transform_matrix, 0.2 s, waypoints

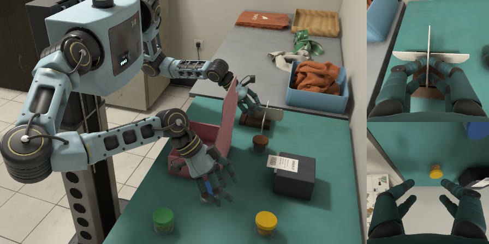R 499 -275 154, 64 0 -77, 0 100 0, 49, tips 19 -33 131, 19 32 131, -19 32 131, -19 -32 131. L 498 290 61, 71 11 -70, 7 -99 -8, 0, tips 19 7 130, 19 -7 130, -19 -7 131, -19 7 130. Base. Camera 595 -898 767, -26 79 -55, 95 32 0
right matrix: -0.768 -0.005 0.641 0.499 -0.003 1.000 0.004 -0.275 -0.641 0.001 -0.768 0.154; gripper: 0.049; thumb: 0.019 -0.033 0.131; index: 0.019 0.032 0.131; middle: -0.019 0.032 0.131; ring: -0.019 -0.032 0.131
left matrix: 0.703 0.072 0.708 0.498 -0.008 -0.994 0.109 0.290 0.711 -0.082 -0.698 0.061; gripper: 0.000; thumb: 0.019 0.007 0.130; index: 0.019 -0.007 0.130; middle: -0.019 -0.007 0.131; ring: -0.019 0.007 0.130
base: 0.000 0.000 0.000

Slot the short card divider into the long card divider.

right matrix: -0.768 -0.005 0.641 0.499 -0.003 1.000 0.003 -0.275 -0.641 0.000 -0.768 0.154; gripper: 0.050; index: 0.019 0.033 0.131; middle: -0.019 0.033 0.131; ring: -0.019 -0.033 0.131
left matrix: 0.702 0.072 0.708 0.498 -0.008 -0.994 0.109 0.290 0.712 -0.082 -0.697 0.063; gripper: 0.002; thumb: 0.019 0.010 0.130; index: 0.019 -0.010 0.130; middle: -0.019 -0.010 0.131; ring: -0.019 0.010 0.131
